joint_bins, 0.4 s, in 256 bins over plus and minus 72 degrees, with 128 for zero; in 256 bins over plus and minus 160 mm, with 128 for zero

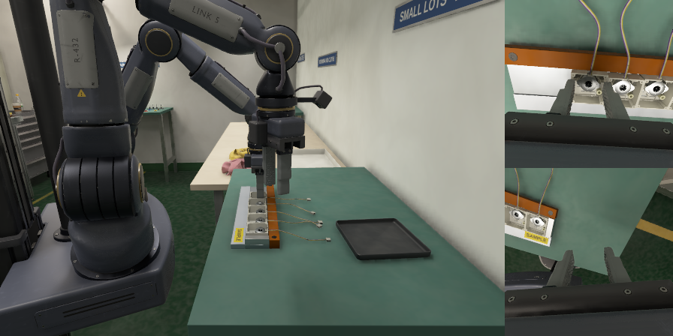R joints 97 -25 78 113 6 65 -21, 344 -279 1072, 0 0 -100, 0 -100 0, 42. L joints -56 56 -49 97 26 50 -23, 456 38 925, 0 0 -100, -43 -90 0, 39. Torso joints 538. Base. Camera 106 -736 1259, 37 88 -29, 92 -39 -2

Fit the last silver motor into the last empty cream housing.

128 128 128 128 128 128 128 98 128 128 128 128 128 128 128 32 128 128 128 128
